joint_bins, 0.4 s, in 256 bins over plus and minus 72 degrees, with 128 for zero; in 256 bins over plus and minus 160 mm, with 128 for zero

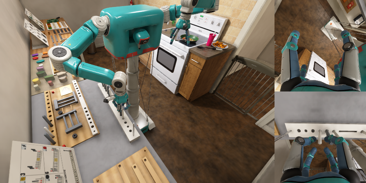R joints 50 68 -68 109 -105 75 99, 401 -335 153, -1 -1 -100, -68 73 0, 33, tips 0 -23 123, 24 0 123, 0 23 123, -23 0 123. L joints 96 57 -63 122 -67 96 -2, 330 151 445, 0 0 -100, 0 -100 0, 126, tips 0 73 123, 73 0 123, 0 -73 123, -73 0 123. Torso joints 665. Base. Camera 858 -546 764, -59 42 -69, 56 83 3

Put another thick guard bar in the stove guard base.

117 154 132 137 135 117 112 67 128 128 128 128 128 128 128 128 128 128 128 128 127 128 127 129 127 127 128 255 128 128 128 128 128 128 128 128 128 128 128 128 133 128 128 128
